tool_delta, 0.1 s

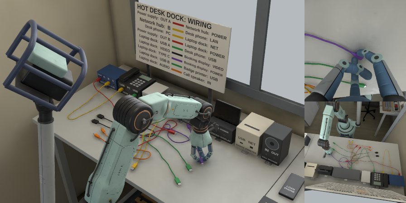R 126 1163 1207, 1 100 -2, 16 -2 -99, 21, tips 0 29 102, 14 5 148, -11 4 148. Base. Camera 1179, -4 58 81, 100 7 0

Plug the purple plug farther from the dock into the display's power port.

R500499504500500500503t500500499i492507495m497509498
